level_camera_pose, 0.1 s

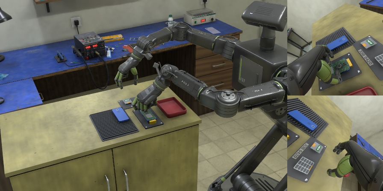R -121 852 1643, -1 100 -1, -93 -1 -37, 63, tips 15 8 125, 24 85 126, 6 86 126, -10 40 66, -22 39 60. L -38 878 1437, -8 98 20, 92 0 38, 29, tips 17 -17 107, 16 -77 107, 6 -44 75, -10 -40 67, -22 -39 60. Base. Camera 918, -2 49 87, 100 5 0
R470713661499600499407499463063t500500500i500500500m500500500r500500500l500500500 L490719609492598520592500538029t500500500i500500500m500500500r500500500l500500500 B500500500

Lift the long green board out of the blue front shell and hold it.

R470713661499600500407499463063i500501500 Li500499500
